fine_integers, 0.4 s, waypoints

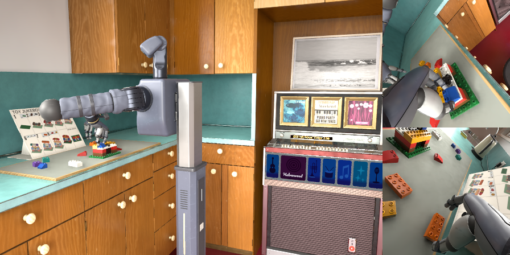R 662 -202 68, 0 0 -100, -11 99 0, 82, tips 15 0 125, 24 96 125, 6 97 125, -10 40 66, -21 39 60. L 385 62 87, 14 1 -99, -3 100 0, 14, tips 15 -27 124, 15 -68 125, 6 -45 63, -10 -43 56, -22 -42 51. Base. Camera -809 1490 413, 42 -90 -13, -91 -42 -1
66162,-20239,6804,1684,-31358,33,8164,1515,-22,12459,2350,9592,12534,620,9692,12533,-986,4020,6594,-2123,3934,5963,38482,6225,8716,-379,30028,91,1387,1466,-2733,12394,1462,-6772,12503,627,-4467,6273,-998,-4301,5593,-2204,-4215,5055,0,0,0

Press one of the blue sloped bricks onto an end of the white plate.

66170,-20217,6809,1658,-31357,45,8455,1508,-276,12408,2349,9693,12495,624,9629,12534,-995,4030,6588,-2121,3945,5950,38456,6294,8427,-381,30028,111,29,1649,-5430,11491,1963,-4068,11503,628,-4470,6268,-1021,-4244,5576,-2169,-4216,5045,0,0,4
